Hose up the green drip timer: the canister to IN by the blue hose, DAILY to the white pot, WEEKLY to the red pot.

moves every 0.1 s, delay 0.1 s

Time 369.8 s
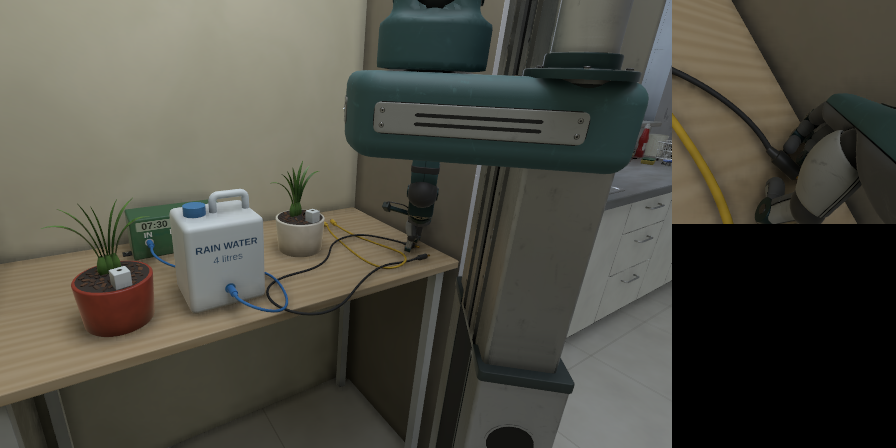C520 R560613519491599504537500593020t516520607i517566608m506544574e554474475

Ri501494500
Ri500495500
Ri500494500
R501500502499495496500i500494500
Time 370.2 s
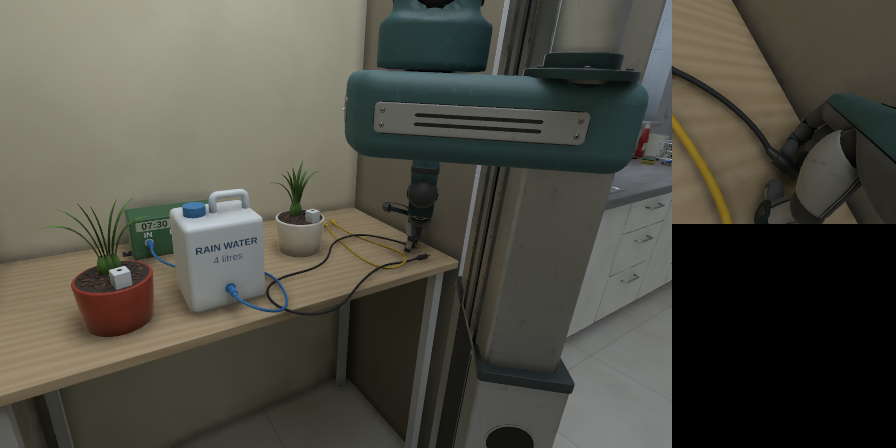C520 R560613519491599504537500593017t516519607i518559608m506544574e554474475

R501500504498489493500i501494500
R501500504497487491500i500497500
R501500504497486491500t500503499i500498498
R500500503498486490500t501506499i501497498m500500497
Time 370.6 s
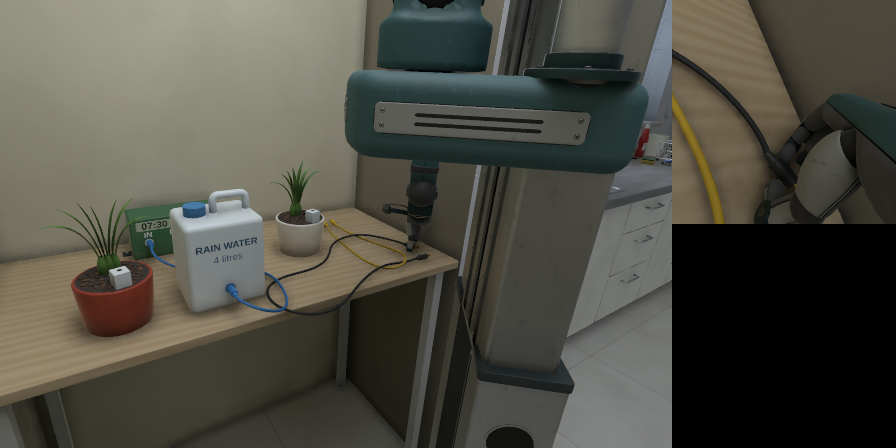C520 R561613520499600501526499597014t516519607i519553608m506544574e554474475

R500500503498486490500t501507498i501496497
R500500503498487490500m500500497
R500500503499487490500t501505499i501495498m500500497
R499500503500487490500m500500497
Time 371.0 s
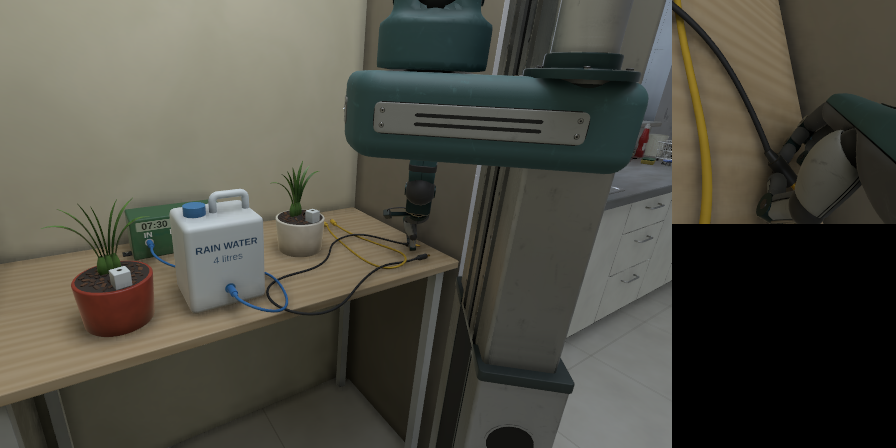C520 R561613521513599500506499600007t517525606i520552606m507544571e553474475

R499500503500487490500t500503499m500500497
R499501503500487490500m500500497
R499501503501487489500m500500497
R499502503501487489500
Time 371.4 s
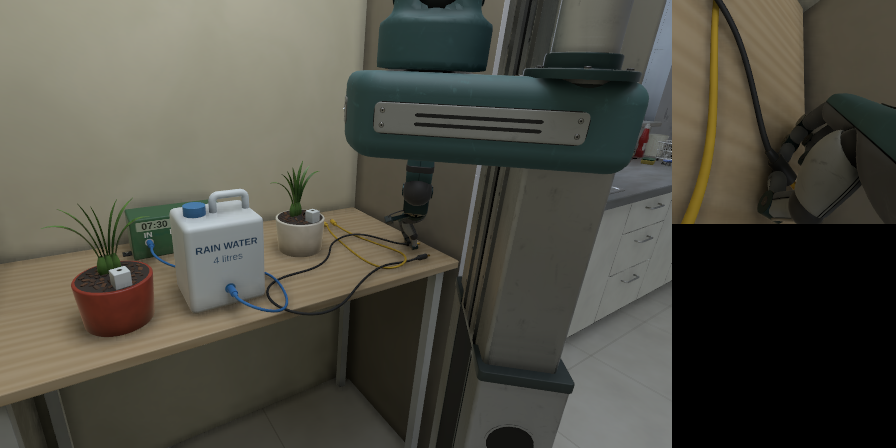C520 R562612523527596504487499599006t517527606i520552607m507544567e551474476

R499502502501488490500m500500497
R499502501501493493500
R500502500501497497500
Rm500501499
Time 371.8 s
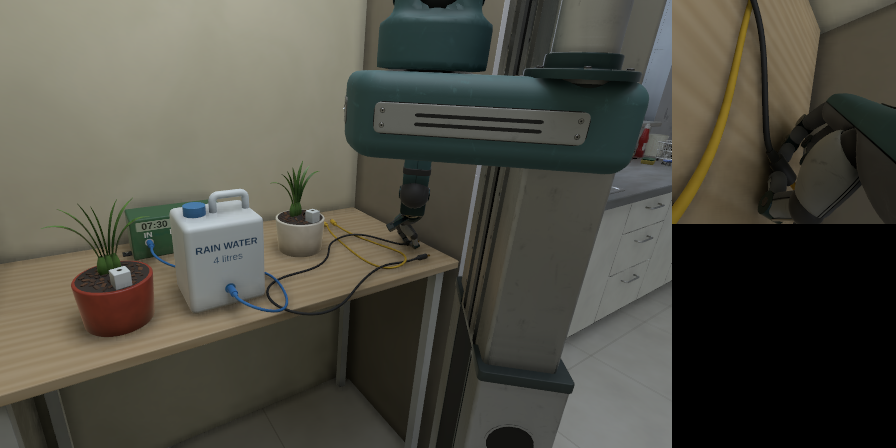C520 R561612524539591512471500596006t517527606i520551607m507544564e550476476

hold
R501502500500500500500
R501503498500497497500
R501503497501494493500
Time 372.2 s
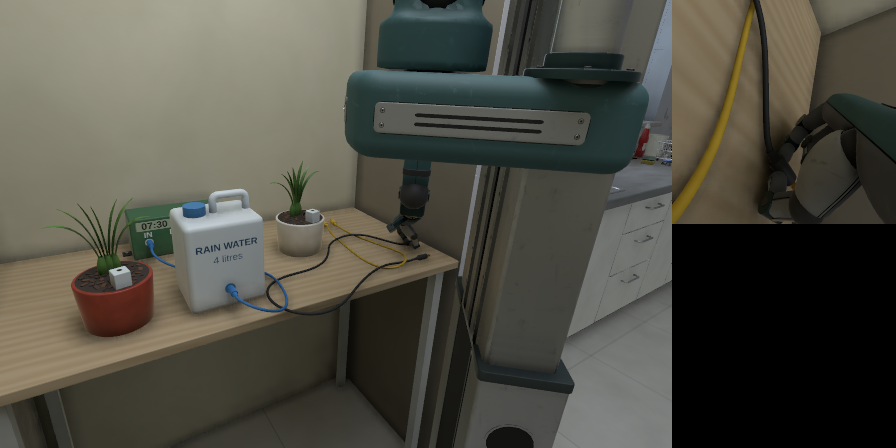C520 R561612524540591513470500595006t517527606i520551607m507545563e550476476

R501503495502492492500
R501503495503493492500
R501503496502495495500
hold
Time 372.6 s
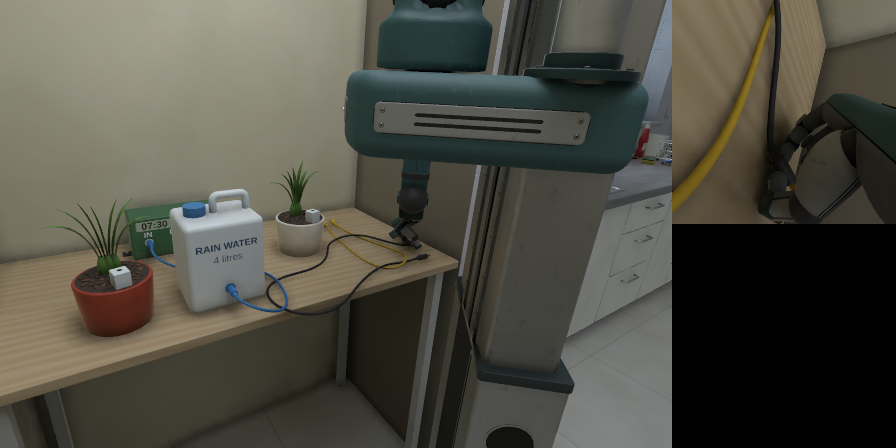C520 R562612523547586521460500592007t517527606i520552607m507545563e549477476

hold
R501504498501497497500
R500505497502495494500
R500505497502494493500
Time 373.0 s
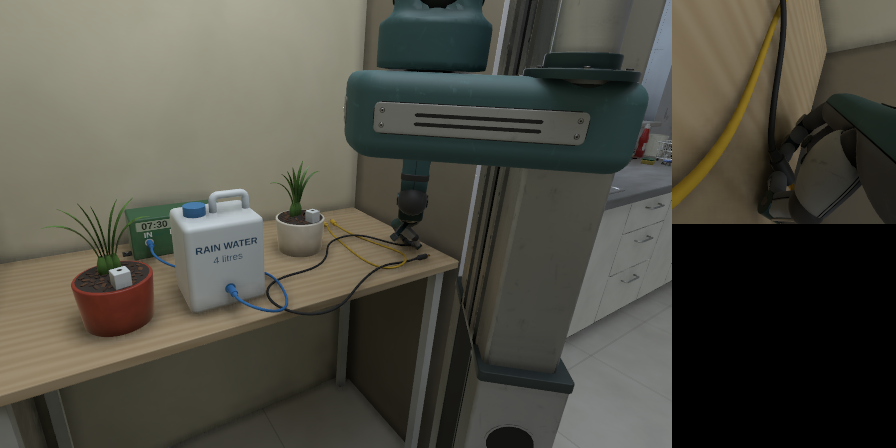C520 R562612524550583524457500590006t517527606i520552607m507545563e549478476

R500505497502494493500
hold
R501505497500499498500
hold
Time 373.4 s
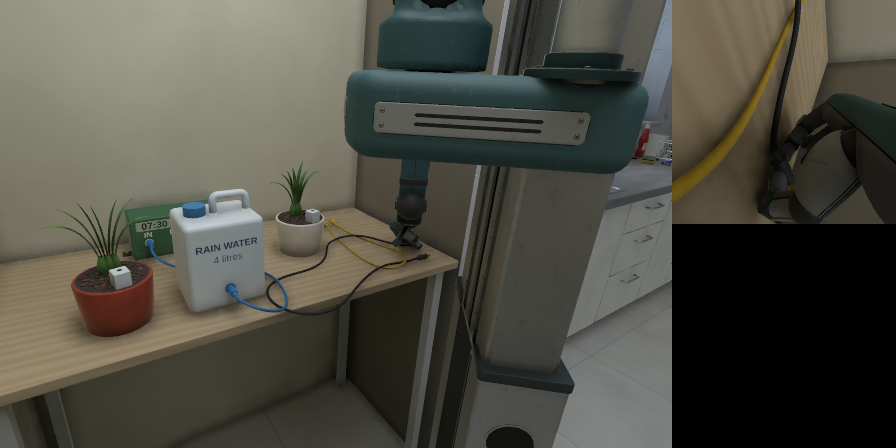C520 R562611524554578530451500587007t517527606i520552606m507545563e549480476

hold
R501495498t501507497i501490495m500500501
R500484497t502514494i503484490
R494469497500499500500t502515493i503483488
R486461493499497499500t501512493m500500499
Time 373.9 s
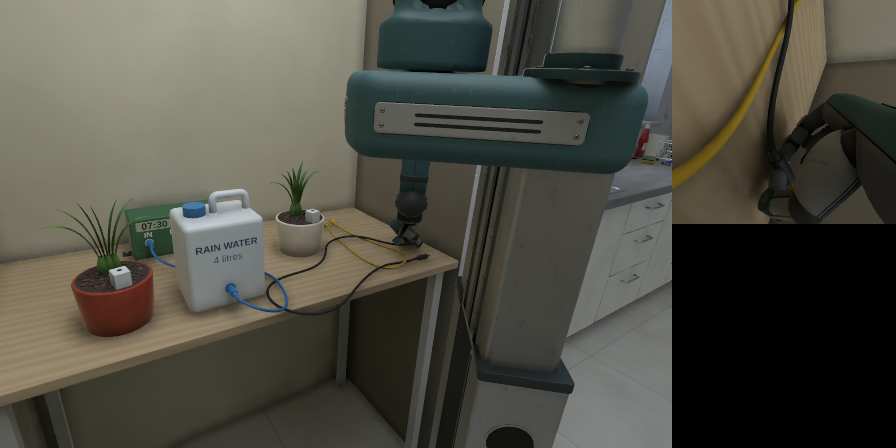C520 R562609523554578530451501587005t518529607i519552608m507545564e549477476

R477459488498494499500t500512492
R469462484498492498500t500513491i505480485
R463465482497490498500
R460468481497489498500i505479484
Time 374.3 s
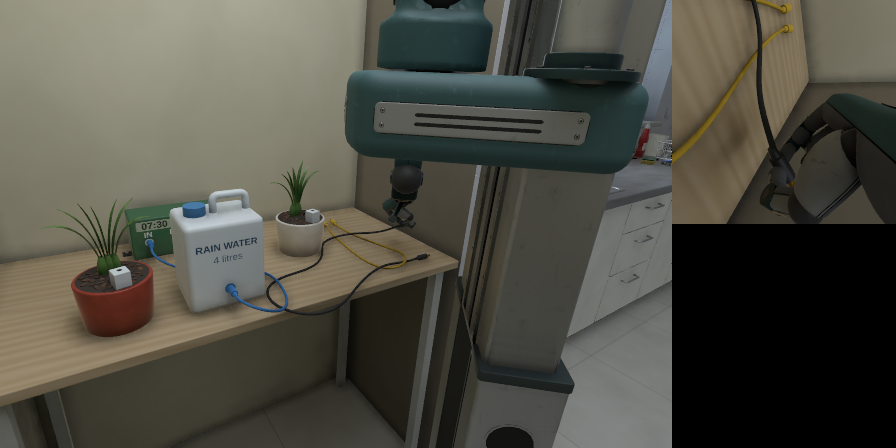C520 R553592518553578533445503583003t518531607i519554609m507545563e543460477

R458470480497489498500
R457472479496488498500
R456473479496487498500
R455474478497486497500
